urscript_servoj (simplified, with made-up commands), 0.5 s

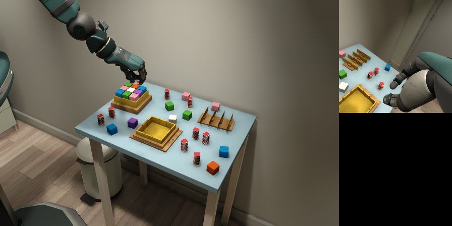R joints 7 15 131 -8 31, 551 -30 289, 18 29 -94, 85 -52 0, 5, tips 15 32 125, 16 61 125, 6 43 75. Torso joints 733. Base. Camera 460 -831 743, 20 78 -59, 97 -23 2
servoj([0.1224, 0.2653, 2.2902, -0.1346, 0.5413])
rq_move(242)
set_thumb([0.015, 0.032, 0.125])
set_index([0.016, 0.061, 0.125])
set_middle([0.006, 0.043, 0.075])
set_torso([0.733])
set_base([0.000, 0.000, 0.0000])

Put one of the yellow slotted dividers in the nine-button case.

servoj([0.1216, 0.2555, 2.2888, -0.1232, 0.5418])
rq_move(241)
set_index([0.017, 0.062, 0.125])
set_torso([0.682])
